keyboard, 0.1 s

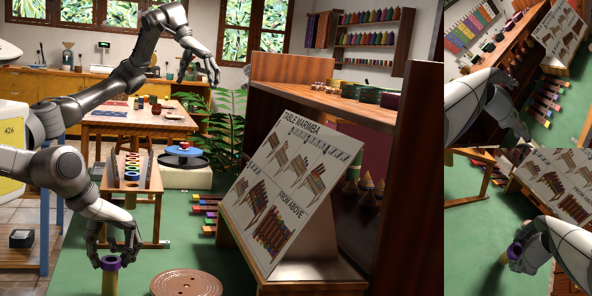R -189 436 853, -1 100 0, 90 1 44, 38, tips 14 23 134, 26 77 135, 6 77 135, -11 43 71. L -76 102 1469, 0 100 0, -95 0 32, 104, tips 9 10 133, 26 -112 135, 7 -113 135, -11 -43 71. Base. Camera 521, 2 21 98, 100 -9 0

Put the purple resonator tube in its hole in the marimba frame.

R> x7 index 0 -2 0 middle 0 -2 0
